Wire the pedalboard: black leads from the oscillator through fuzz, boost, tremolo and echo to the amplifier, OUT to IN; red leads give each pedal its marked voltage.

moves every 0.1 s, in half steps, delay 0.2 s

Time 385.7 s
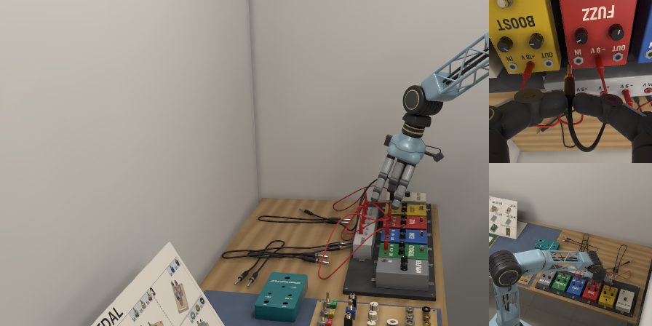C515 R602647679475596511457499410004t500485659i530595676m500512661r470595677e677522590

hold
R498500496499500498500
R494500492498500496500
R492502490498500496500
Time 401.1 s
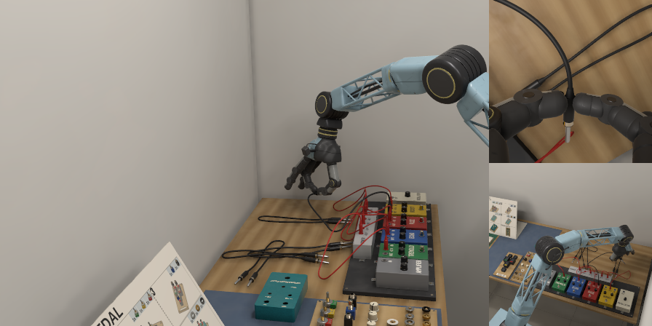C515 R550656709480598493440493580005t500485658i530598675m500513660r470595676e624555622

R512494482496550510500
R514498486496550512500
R517498484496550512500
R520502481497550514500e522468454
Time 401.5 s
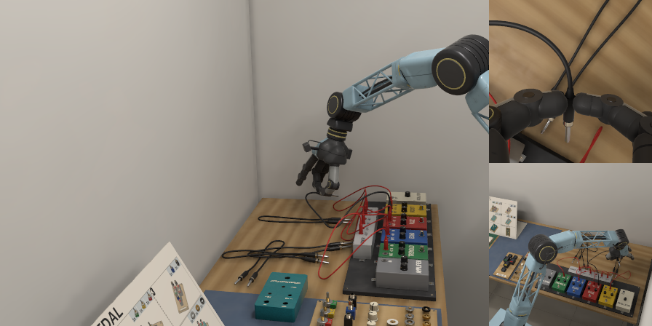C515 R552655706471596499476494597005t500485658i530598675m500513660r470595676e628549615

R531510476500548520500e534462451
R544518475502542521500
R552526479502530516500
R549530482502516510500
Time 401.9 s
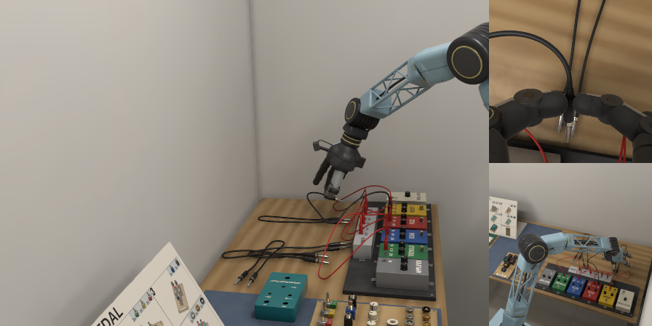C515 R558657701460591510514495599005t500485658i530598675m500513660r470595676e633542606

R538520488502506504500
R527506493
R519494494
R515488494
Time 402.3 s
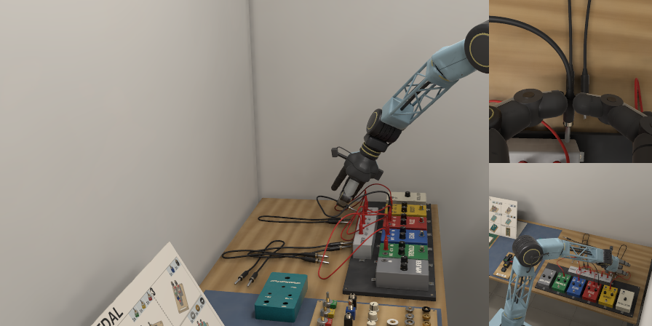C515 R567662698456588516526495597005t500485658i530598675m500513660r470595676e642536603

R515486494
R516488496498500496500
R517486495497502488500
R515488494493502479500
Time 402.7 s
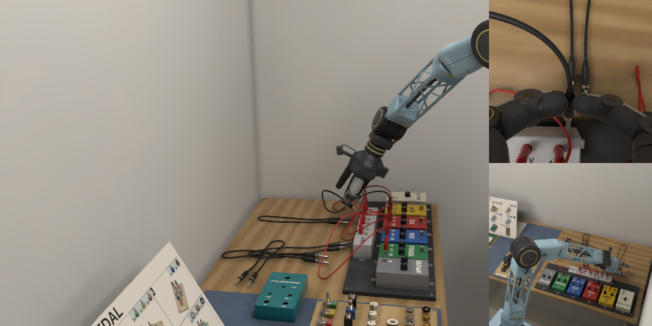C515 R571660697456588516525495597005t500485658i530598675m500512660r470595676e645534601

R507492495491502467500
R500496500490502461500
R496498500489502457500
R497498499489502457500
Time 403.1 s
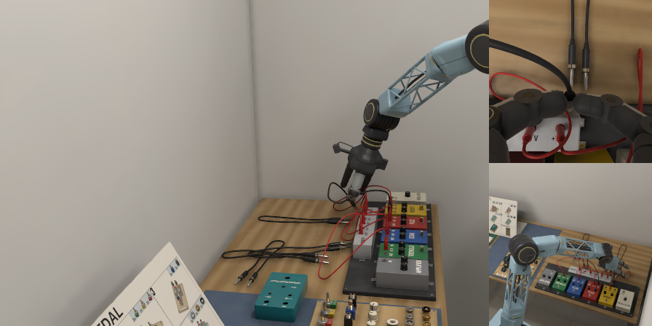C515 R574657696473596512526495596005t500485658i530598675m500512660r470595676e640535598

R498500501489502457500
R497500499489502457500
R497500499489502457500
R497500499490502461500
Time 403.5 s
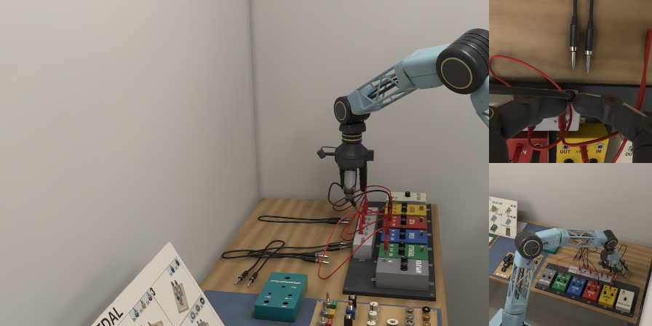C515 R574657696503600504526495596005t500485658i530598675m500512660r470595676e624545598

R498502501494500474500
hold
hold
hold
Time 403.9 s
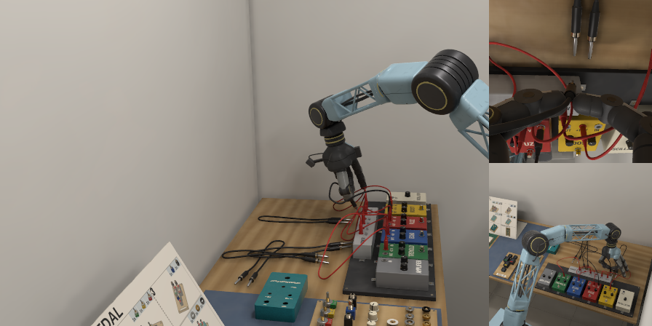C515 R574657696526597498526495597005t500485658i530598675m500512660r470595676e612556601

hold
hold
R492486501501494502500
R484466504500488506500t500510494i500501499m500485491r500502499
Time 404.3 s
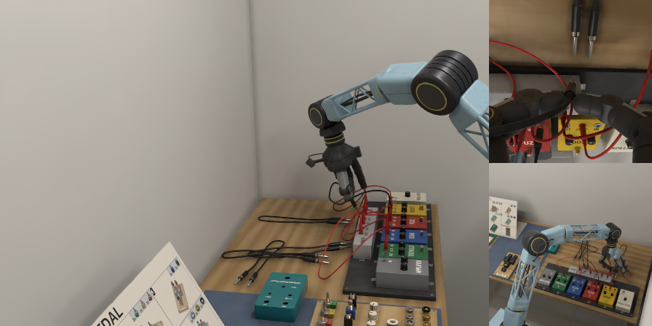C515 R575657696526597498526495597005t500485658i530598675m500512660r470595676e611557601

R487438505500478511500t500512493i500500499m500482489r500501499
R493416509500468515500m500481489
R499402509500464515500t500513492i500497501r500499500e555454492
R506402510498464516500e556456494
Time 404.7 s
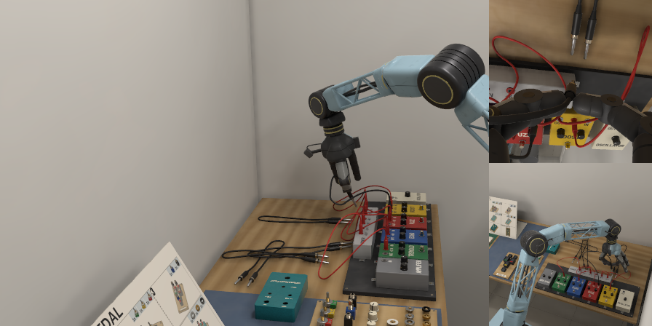C515 R572647697520598501513496599004t500485659i530598675m500512660r470596676e615553601

R523412514496462517500m500481488
R549426523494460518500
R571456531494460518500
R585484534494462516500
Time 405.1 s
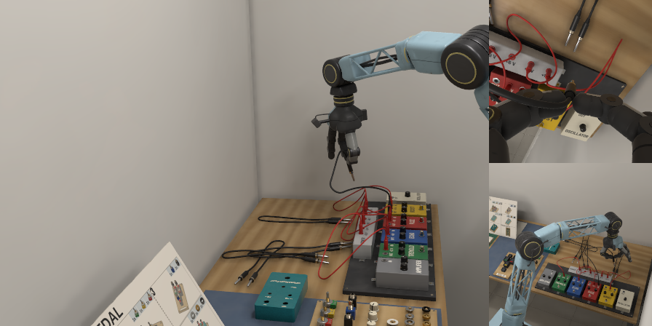C515 R575627700507600504485497599004t500485659i530595676m500512660r470595676e628543600

R594498534493466514500
R594500534491466515500
R594502534490466513500
R593508535491468510500
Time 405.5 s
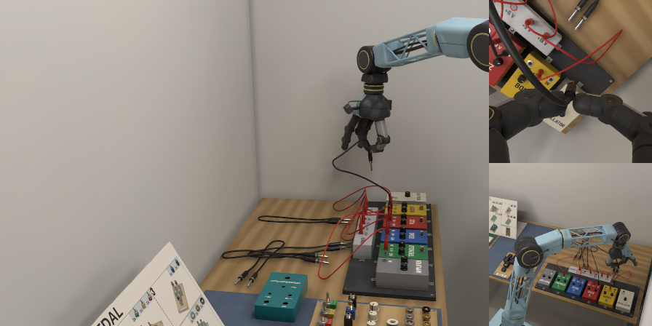C515 R593624707494600499458499591004t500485659i530595676m500512660r470595676e644535604

R572534528492474508500
R553562519493480505500
R526578511
R509576505498498501500
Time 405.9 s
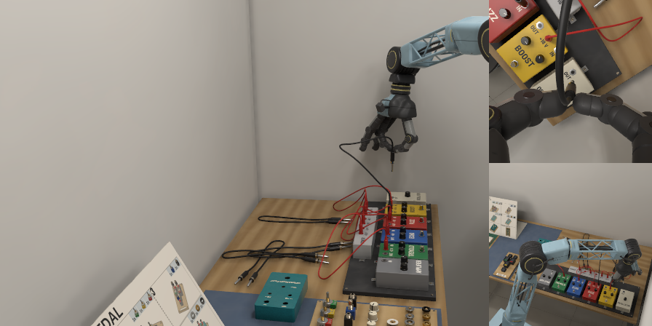C515 R610629713487599490439500579004t500485659i530595676m500512660r470595676e653534612

R500560500e481512512
R499542498
R499522498
hold
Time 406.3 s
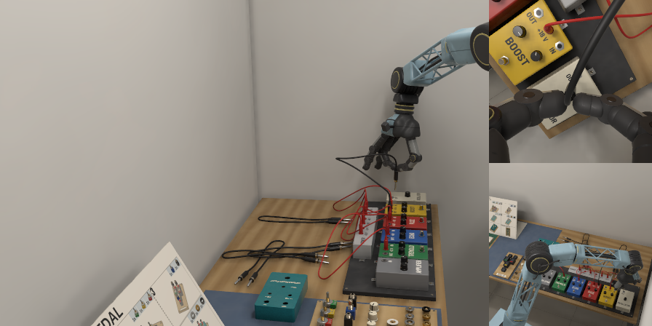C515 R613643714487598488437501577004t500485659i530595676m500512660r470595676e650537617

hold
hold
hold
hold
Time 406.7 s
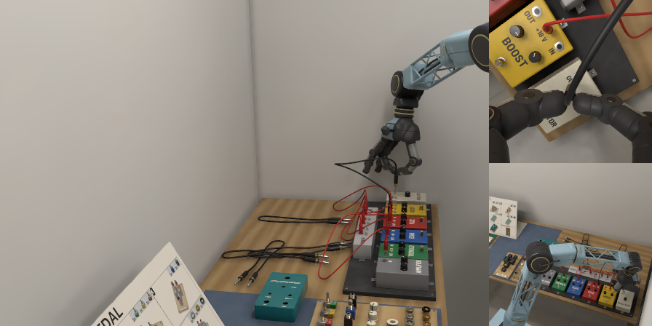C515 R613645714487598488437500577004t500485659i530595676m500512660r470595676e649538617

hold
hold
hold
hold
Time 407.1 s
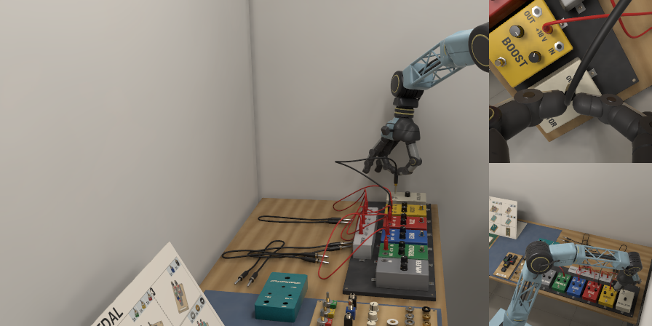C515 R613645714487598489437500577004t500485659i530595676m500512660r470595676e650538617

hold
R498500501500502500500
R494502502498506501500
R491502504497512499500
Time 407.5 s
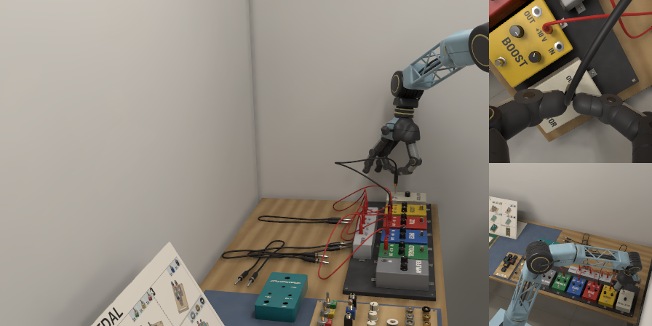C515 R613645714487598489437500578004t500485659i530595676m500512660r470595676e650538617

R491504504497514499500
R491504504497512499500
R491504504496512502500
R494508502
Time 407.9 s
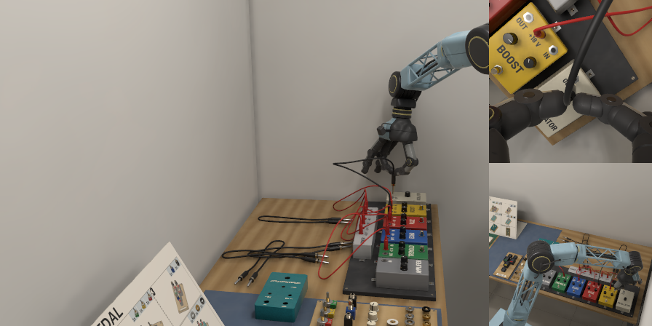C515 R611646715486598488444502583004t500485659i530595676m500512660r470595676e648539618

R498510501500502500500
R501510502
R501510502
R503510501
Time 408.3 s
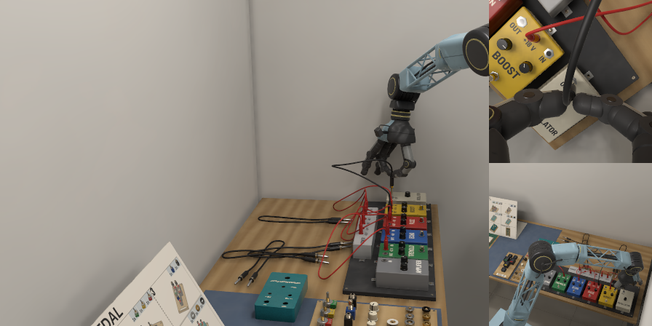C515 R610648715486598487447503585004t500485659i530595676m500512660r470595676e647540619

R501510502
R502510504502500499500
R502510504503500497500
R501510502505500491500
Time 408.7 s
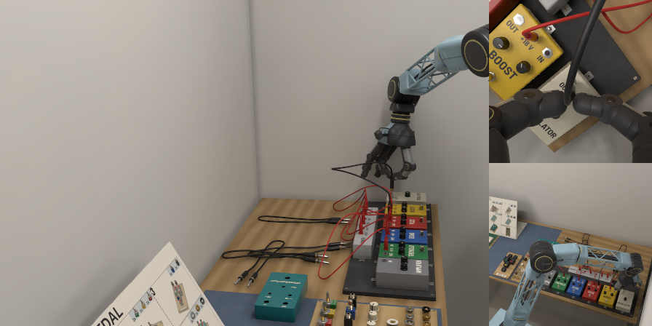C515 R610650716486598488447503585004t500485659i530595676m500512661r470595676e646540620

R498510501506500489500
R497510499506500489500
R500500500499500503500
R503498501495500509500
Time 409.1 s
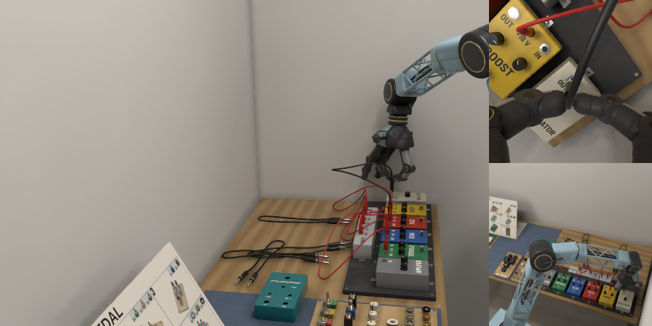C515 R610651716491599491447503585004t500485658i530595676m500513660r470595676e644541619

hold
hold
hold
hold
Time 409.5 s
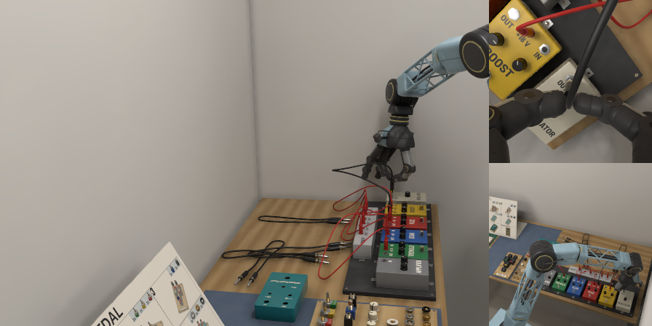C515 R610651716489599489447503585004t500485659i530595676m500512661r470595676e645541620

hold
hold
hold
hold
R500500500500498500500t500516490m500477484r500501500
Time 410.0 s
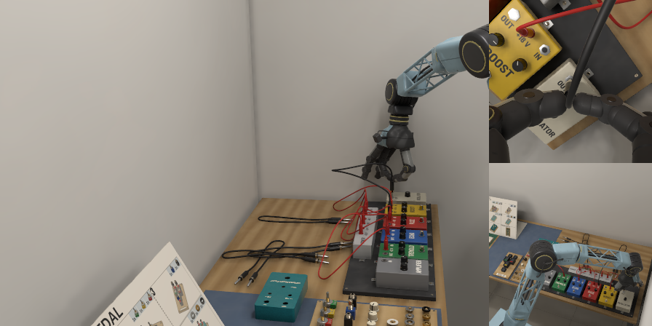C515 R610651717489599489447503585004t500485659i530595676m500512661r470595676e645541620

R500506500505486496500t500522485i500501500m500467475
R497516499511476489500t500523483m500466473
R495522498516472487500i500499500r500499500
R497524499516472487500t500524483m500465472
R500524500510482492500
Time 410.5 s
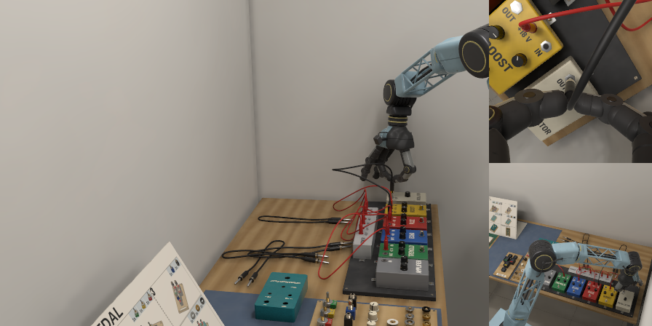C515 R610653717493599492440502580004t500485659i530596676m500513661r470596676e644541619

R500528500
R500532500
R500524500
R500524500
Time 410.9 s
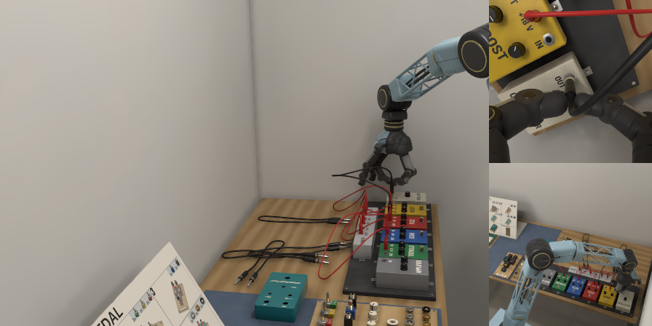C515 R610655717499600499430500571004t500485659i530594676m500513661r470595676e643540616

R500530500
hold
R500530500
hold
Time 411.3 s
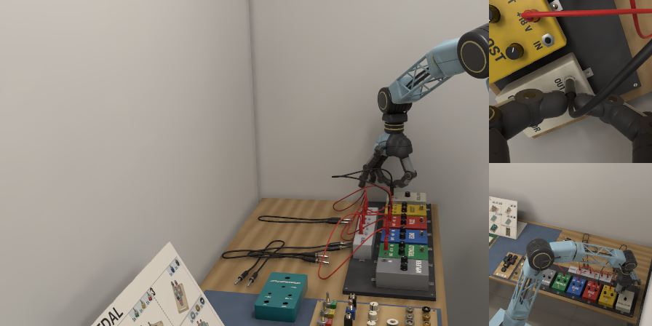C515 R610656717499600500430499571005t500485658i530594676m500513660r470595676e642541617

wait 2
R501518502t500512493m500479489
R501508502t500501500m500499500
R501506502t500499500
R501504502m500501500
R501490502t500499499m500502500
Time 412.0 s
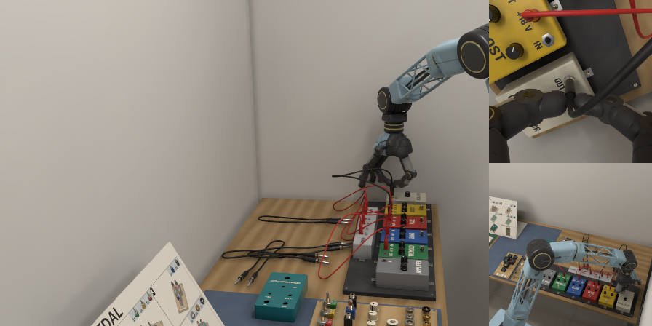C515 R610656717499600499430500571005t500485658i530594676m500513660r470595676e643541617

R501474502t500498500i500502499r500502499
R500460500t500495500i500504498m500505500r500504498
R500452500t500496500i500514493m500504500r500514493
R500436500i500517491r500517491
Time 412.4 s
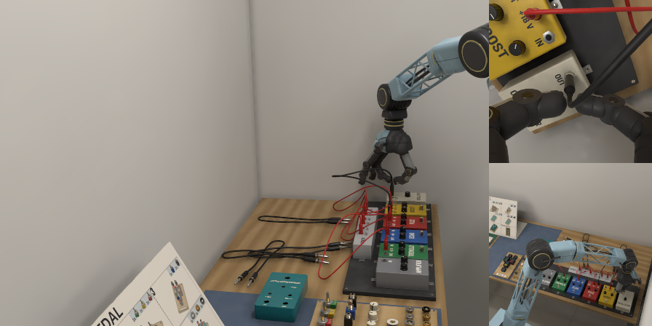C515 R610653717499600499430500571008t500483658i530595676m500515660r470595676e643540616

R497422499500498500500i500520488m500501500r500520488
R483414496500492500500i500517488r500516488
R465416493500484500500i500512491r500511491
R436440487499470498500i500507494r500507494
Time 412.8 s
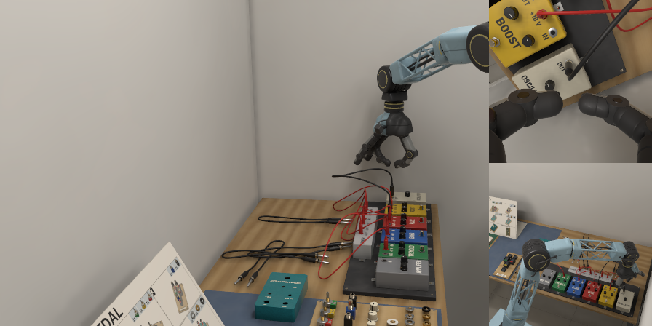C515 R610638717499600500429500570015t500480658i530615665m500518660r470615665e647537613

R412466480499456498500
R398482479499450498500i500501499
R396484480501450497500i500503497
R397486482500448500500i500504496e460524508
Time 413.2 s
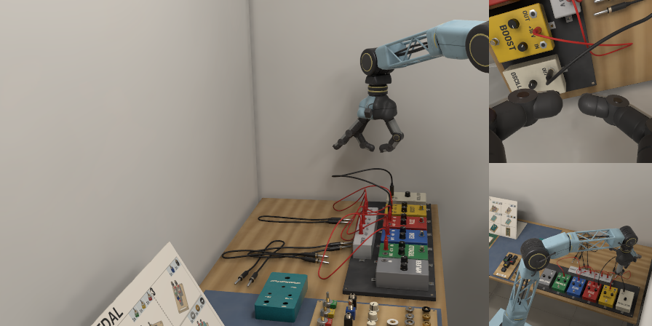C515 R594626714500600499413500549015t500480658i530622660m500518660r470624657e646537612

R399490481500444500500
R408498486501440502500
R417508493500436504500i500504496
R428514499500436504500
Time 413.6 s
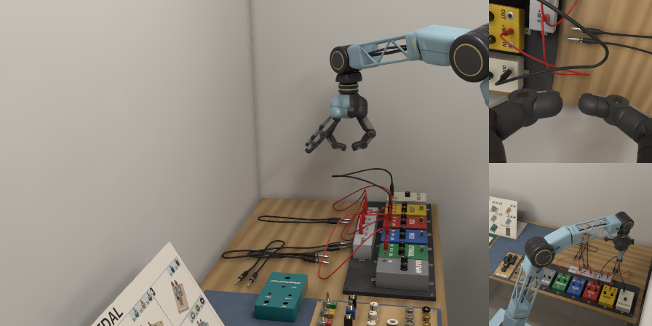C515 R572623710501600500401501510015t500480658i530622660m500518660r470624657e637542614

R436518503500436504500
R441522503498436505500
R441522505498436505500
R442524507497436503500
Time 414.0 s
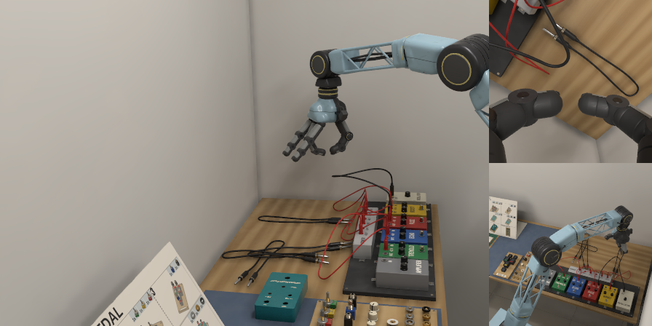C515 R557626710498600499408498461015t500480658i530622660m500518660r470624657e632549621

R443528504495434504500
R448542506495436504500
R457558507495438504500t500502500i500503497m500498500
R474580506495450504500t500501500m500499500
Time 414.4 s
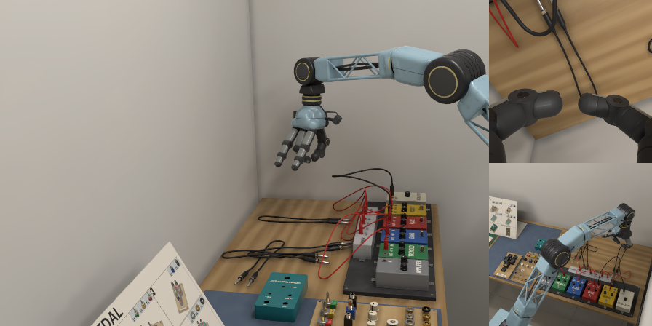C515 R544632711497600494438493422015t500480658i530622660m500518660r470624657e627558630

R494596507494464502500t500502499i500502499m500496498r500498502e488530522
R510602504494474502500t500501500i500503497m500499500r500501500e494520518
R519600503494480502500t500499500
R534586499497486503500t500501499i500500499m500498499r500499501
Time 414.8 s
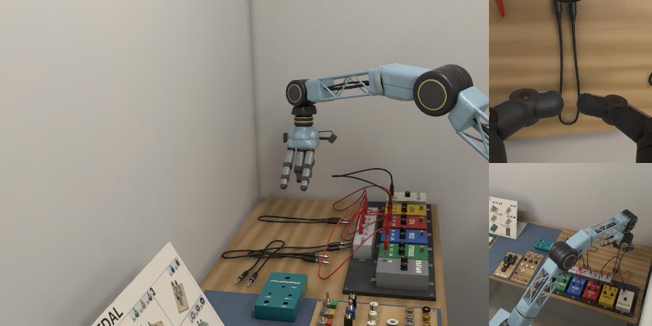C515 R540650712498599489468489406011t500481657i530622660m500516659r470624658e622567637

R541570494499492503500t500501500i500502499m500499500r500499500
R542546491t500501500
R534530494t500502499i500499502m500497499r500499500
R520512496t500501501i500501500m500500501r500504497
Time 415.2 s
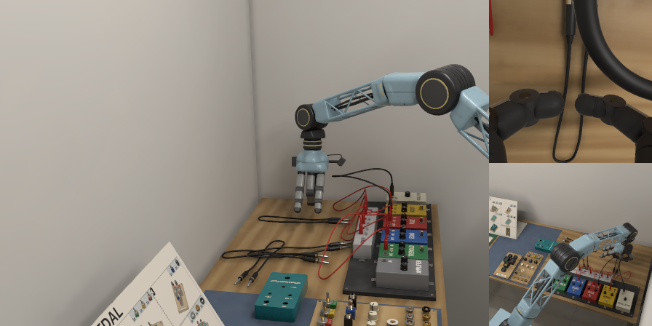C515 R547668711497599486478486404010t500482657i530624657m500515659r470622659e624567640

Rt500501500m500499500
Rt500502500i500499501m500497499r500504497
Rt500500501i500501499m500500501r500504496
R502500499499500498500t500502499i500498502m500497499r500502498
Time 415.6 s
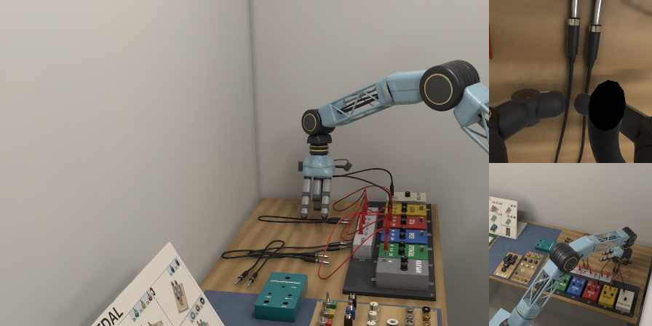C515 R551670711497599486477486404008t500483657i530624657m500514660r470621660e627565639

R509504496499498492500t500501500i500500499m500502501r500502498
R517508495496498486500i500502498
R523508493497498482500r500501499
R527510493496498480500i500505496
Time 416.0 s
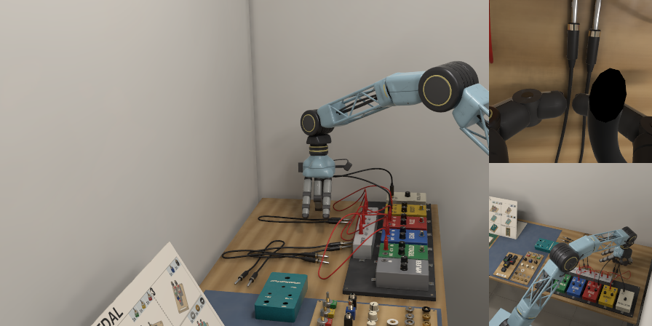C515 R552671710501599486478486404005t500484657i530622660m500512659r470624658e626565639

R525508492494498481500
R521506493496498484500i500502498
R512504497498498490500
R504500498
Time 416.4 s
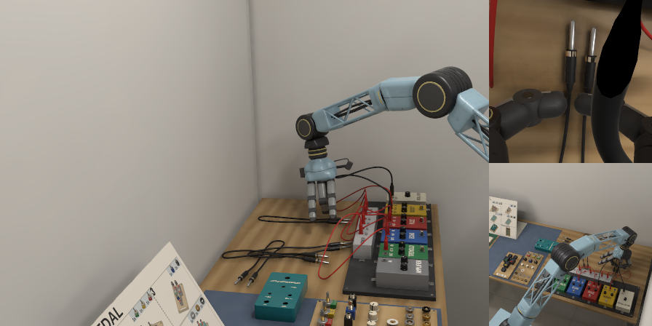C515 R558673709515597482477486404006t500484657i530625657m500514660r470624657e623569640

hold
hold
hold
R502504499
R505508496
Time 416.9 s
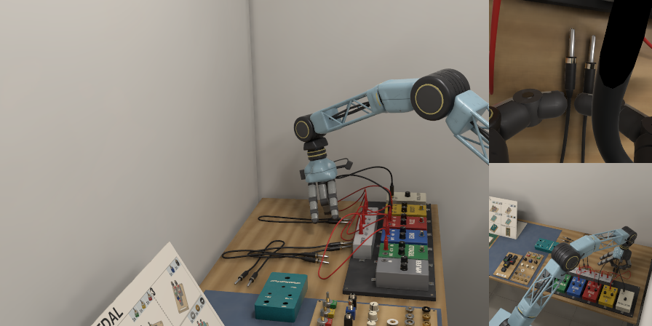C515 R559673708518597482477486404006t500484657i530625657m500514660r470624657e621570640

R507510495
R505510496
R502510499501500502500
R500512500
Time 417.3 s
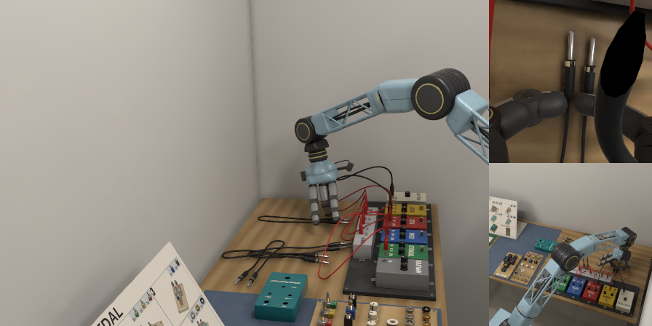C515 R560674707518597482477486404006t500484657i530625657m500514660r470625657e622570640

R500510500
R500512500
R500512500
R500498500
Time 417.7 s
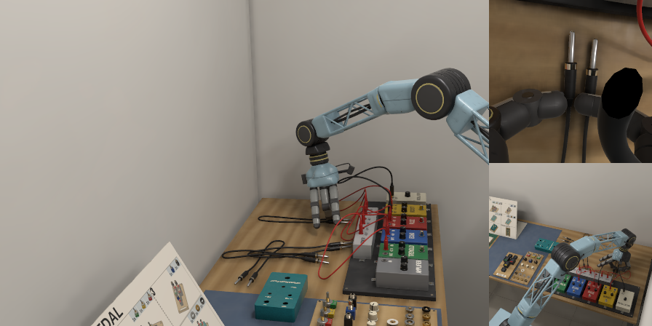C515 R560677707517597482478486404006t500484657i530625657m500514660r470624657e622570640

hold
hold
hold
hold
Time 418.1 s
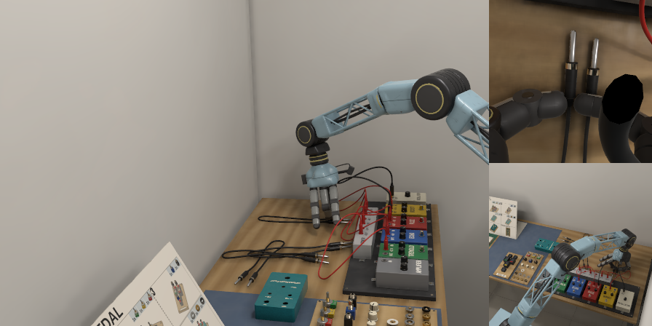C515 R560677707517597482478486404006t500484657i530625657m500514660r470625657e622570640

hold
Rt500498500m500502500
R500494500
R500490500
R502492499
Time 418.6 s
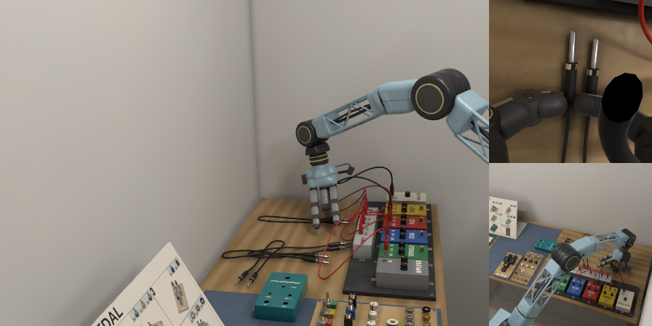C515 R560677707517597482478486404008t500484657i530625657m500514660r470625657e622570640

hold
R500502500
R500508500
R499512498
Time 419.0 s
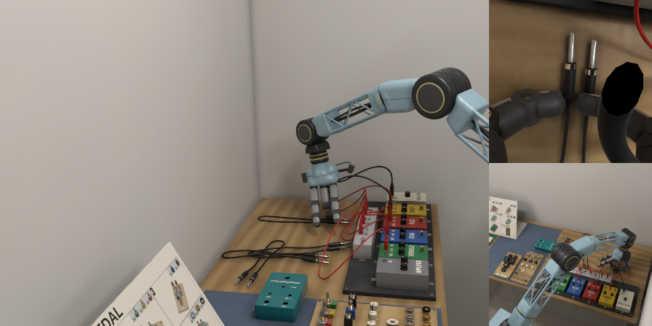C515 R560676707517597482478486404010t500482658i530625657m500516660r470625657e622570640

R500512500
R500512500
R500498500
Rm500502503
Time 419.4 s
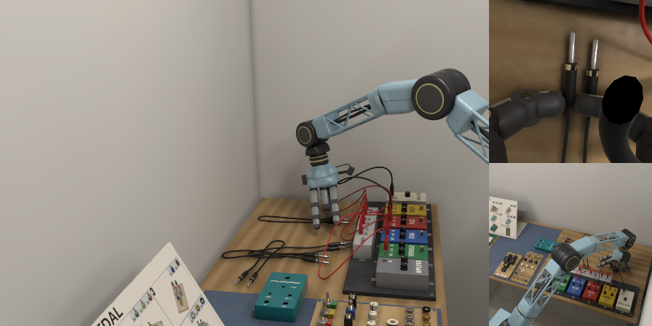C515 R560677707517597482478486404009t500482658i530625657m500515658r470625657e622570640

hold
hold
hold
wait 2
R500496500
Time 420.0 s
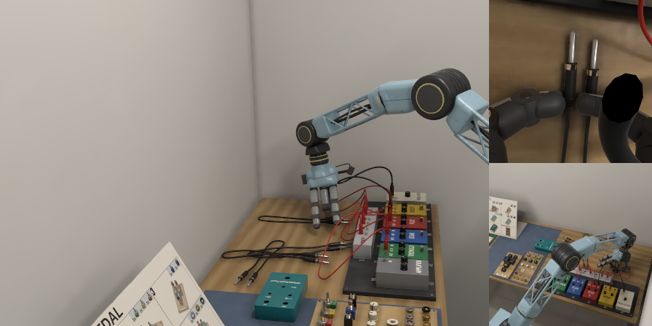C515 R560677707517597482478486404010t500482657i530625657m500515660r470625657e622570640

R500492500
R500492500
hold
R500502500m500500499
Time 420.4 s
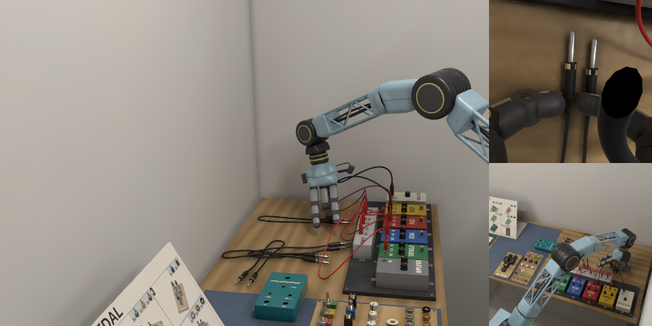C515 R560676707517597482478486404010t500482657i530625657m500516661r470625657e622570640

R500508500
R502512499
R502512499
R500512500
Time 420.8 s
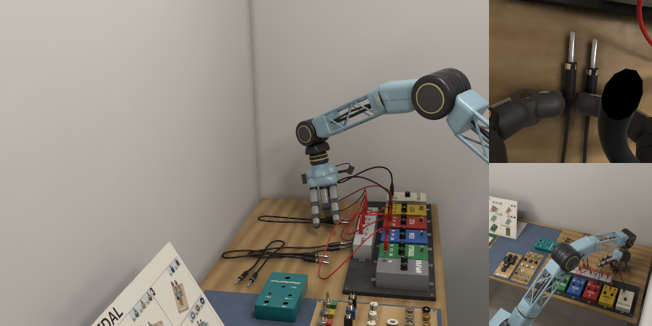C515 R560677707517597482478486404010t500482657i530625657m500516660r470625657e622570640

R500500500m500501502
Rm500502503
Rm500502503
hold
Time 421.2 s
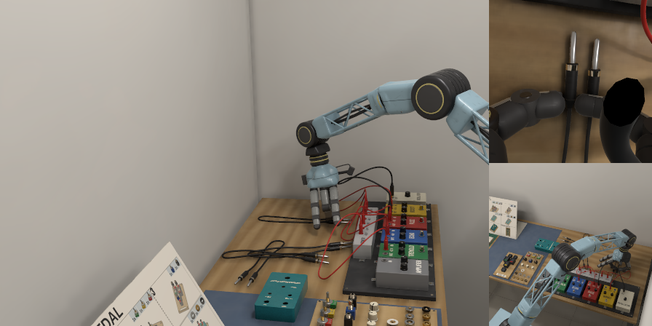C515 R560677708517597482478486404009t500482657i530625657m500515659r470625657e622570640

Rm500502502
hold
hold
R500502500496500502500t500502501m500499501
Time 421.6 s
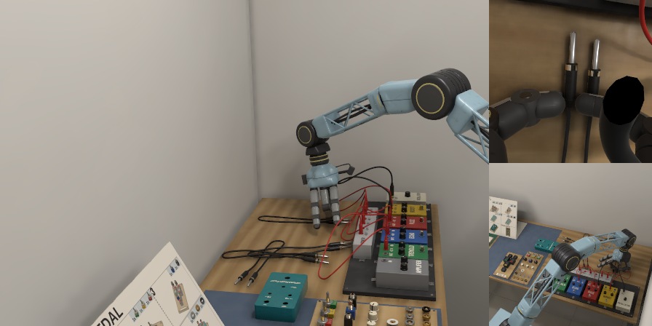C515 R560677707517597482478486404009t500482657i530625657m500515660r470625657e622570640

R501500502489504509500t500501500i500499501m500498499r500499501
R502500504482508514500t500503499i500494505m500495498r500494505
Rt500504498i500493506m500494497r500493506
R499500503495502504500i500493506r500492506
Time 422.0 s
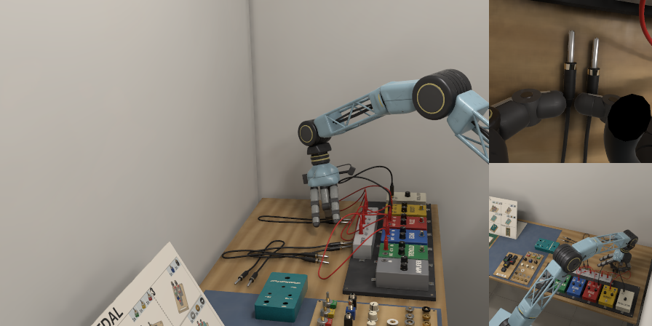C515 R560677707513596476476480405007t500483658i530624657m500514660r470624657e623571642

R497504499t500500501i500504496m500502501r500504496
R503508501m500502502
R500500500t500500501m500503502
hold
